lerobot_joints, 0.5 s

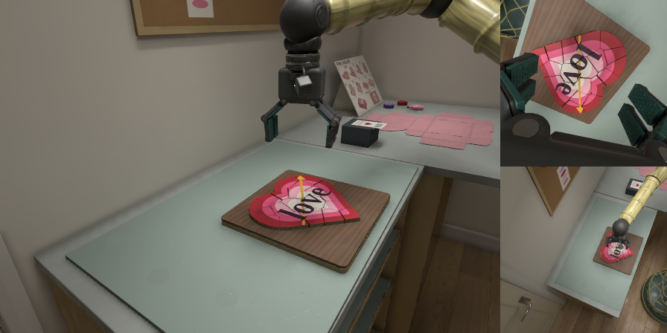R joints 128 32 70 110 120 81 -26, 631 -26 205, 0 0 -100, 99 12 0, 112. Torso joints 521. Camera 409 546 417, 47 -78 -40, -86 -50 -4
{"j1.pos": 127.6, "j2.pos": 31.8, "j3.pos": 70.2, "j4.pos": 110.3, "j5.pos": 120.1, "j6.pos": 81.2, "j7.pos": -26.2, "grip.pos": 100, "t1.pos": 520.8}

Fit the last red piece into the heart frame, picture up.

{"j1.pos": 129.3, "j2.pos": 33.0, "j3.pos": 71.0, "j4.pos": 112.4, "j5.pos": 121.8, "j6.pos": 82.2, "j7.pos": -25.1, "grip.pos": 100, "t1.pos": 520.8}
